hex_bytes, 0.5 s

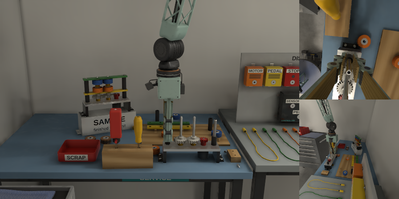R 71 489 1147, 1 100 0, 0 0 100, 19. Camera 563, 0 29 96, 100 0 0

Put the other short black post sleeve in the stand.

801800869800800800F1F
